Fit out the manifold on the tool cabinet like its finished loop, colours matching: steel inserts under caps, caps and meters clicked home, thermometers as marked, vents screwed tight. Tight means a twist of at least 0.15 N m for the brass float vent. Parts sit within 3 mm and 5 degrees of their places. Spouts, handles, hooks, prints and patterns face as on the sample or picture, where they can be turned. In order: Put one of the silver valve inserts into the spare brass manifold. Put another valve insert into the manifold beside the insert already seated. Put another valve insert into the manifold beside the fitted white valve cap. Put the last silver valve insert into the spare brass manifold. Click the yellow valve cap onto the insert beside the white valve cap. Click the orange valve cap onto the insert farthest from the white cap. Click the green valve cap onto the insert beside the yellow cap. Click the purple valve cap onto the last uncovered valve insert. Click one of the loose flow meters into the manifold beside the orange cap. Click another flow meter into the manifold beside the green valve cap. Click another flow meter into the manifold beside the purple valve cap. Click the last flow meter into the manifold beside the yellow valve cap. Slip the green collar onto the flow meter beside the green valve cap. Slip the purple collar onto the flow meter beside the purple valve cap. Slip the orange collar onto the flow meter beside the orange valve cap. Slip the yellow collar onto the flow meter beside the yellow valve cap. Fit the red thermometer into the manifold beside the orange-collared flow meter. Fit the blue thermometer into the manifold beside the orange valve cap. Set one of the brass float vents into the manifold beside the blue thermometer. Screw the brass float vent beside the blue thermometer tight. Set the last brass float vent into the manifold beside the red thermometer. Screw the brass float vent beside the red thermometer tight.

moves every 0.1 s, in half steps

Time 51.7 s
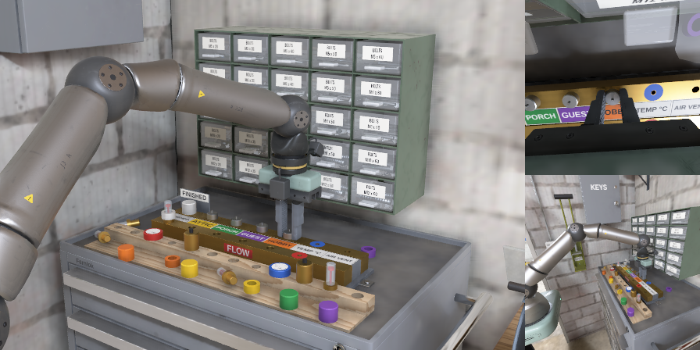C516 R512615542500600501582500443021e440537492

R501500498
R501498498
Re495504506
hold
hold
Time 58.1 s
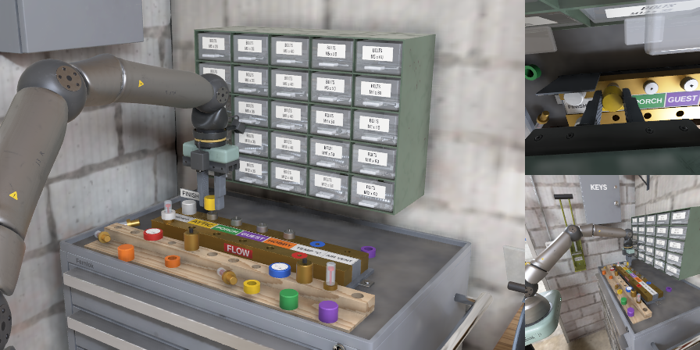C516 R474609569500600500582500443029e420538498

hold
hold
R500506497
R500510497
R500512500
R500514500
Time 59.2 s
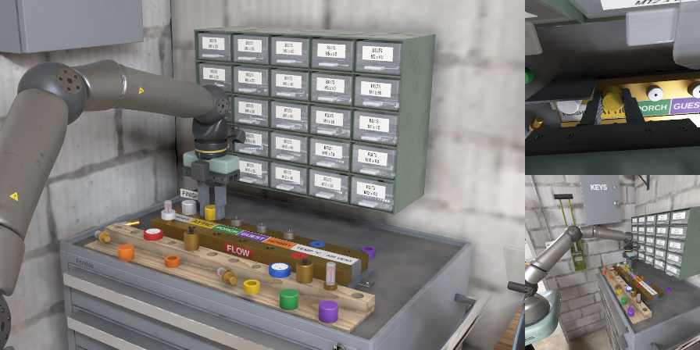C516 R474614569500600500582500443029e420539499

R500538500
R500540500
R500542500
R500542500
hold
hold
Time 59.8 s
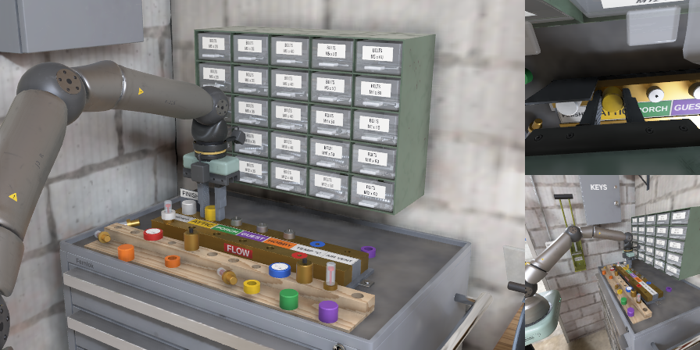C516 R474615569500600501582500443029e420540499

R500528500
R500518500
R500508500
R500502500
R500498500
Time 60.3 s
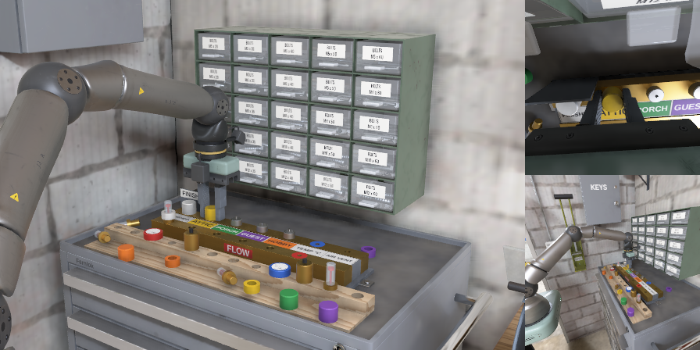C516 R474615569500600500582500443029e420539498

R500496500
hold
hold
R500496500500500500510
hold
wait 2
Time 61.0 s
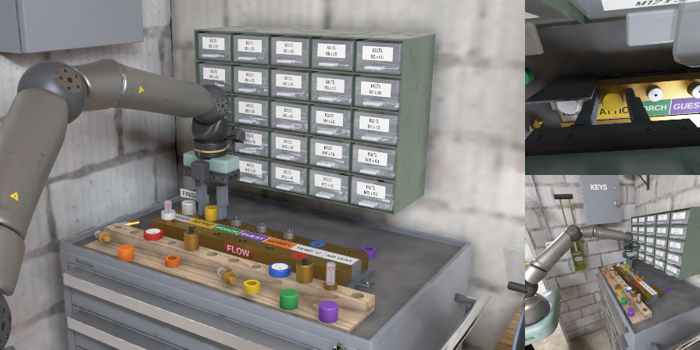C516 R474614569500600501582500443039e420539498

R498494499
R497480497e494496498
R489468488e485484490
R473462473
R456468453
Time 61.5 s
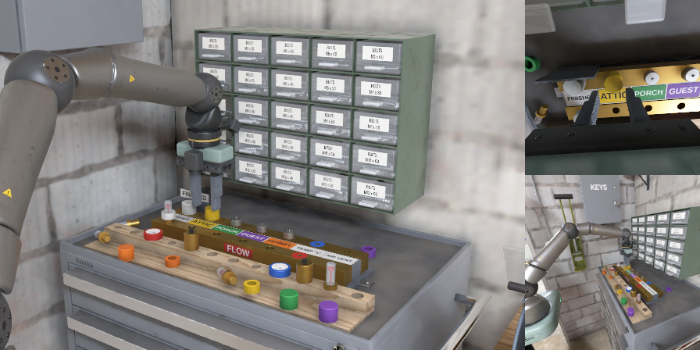C516 R471608566500600500582500443039e417534495

R439488436
R428504427
R423510423e443442437
R424512426499500502504e446450437
R420516431
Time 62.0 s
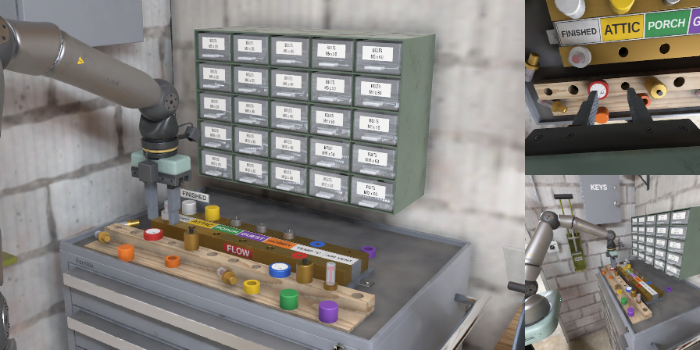C516 R450609545500600501582501443043e401518479

R422518440
R428520456
R445524472
R469524487
R487516497
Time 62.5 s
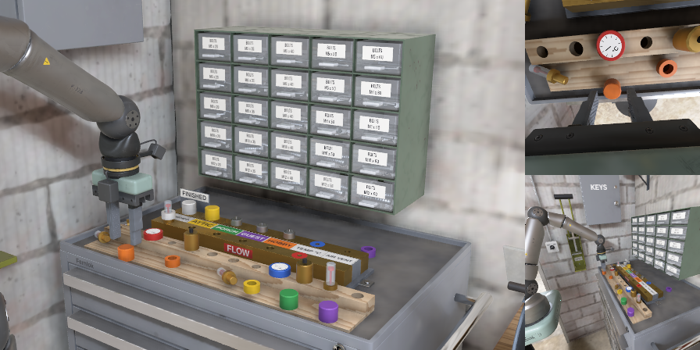C516 R436614536500600500582501443043e395512468

R497508500
R500502500
R500500500
hold
R500506500
R503518500
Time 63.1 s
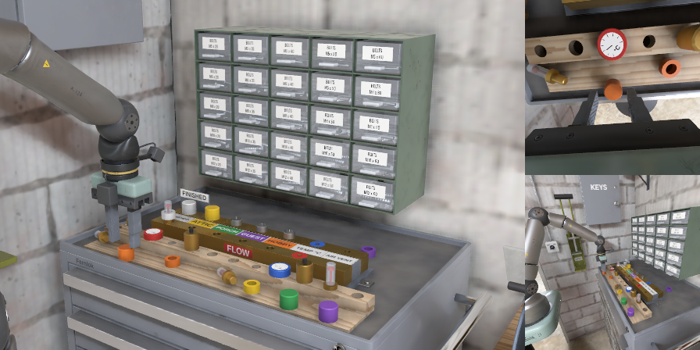C516 R435616536499600500582501443043e395512469

R503526500
R502528501
R500526500
R500518500
R500510500
